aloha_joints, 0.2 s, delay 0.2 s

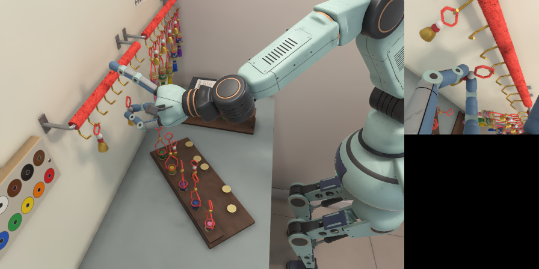R joints -39 26 82 81 -42 -10, 659 323 1138, 95 -5 -31, 11 -87 48, 77, tips 0 -14 147, 97 55 127, -12 7 147. Torso joints 210. Base. Camera 379 804 1564, 16 -70 -69, -97 -23 0
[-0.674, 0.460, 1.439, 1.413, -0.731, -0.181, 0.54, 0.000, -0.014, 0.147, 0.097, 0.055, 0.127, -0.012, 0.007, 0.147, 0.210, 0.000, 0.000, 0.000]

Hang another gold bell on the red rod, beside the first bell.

[-0.672, 0.461, 1.434, 1.411, -0.728, -0.182, 0.44, 0.000, -0.011, 0.146, 0.098, 0.056, 0.126, -0.009, 0.004, 0.146, 0.210, 0.000, 0.000, 0.000]
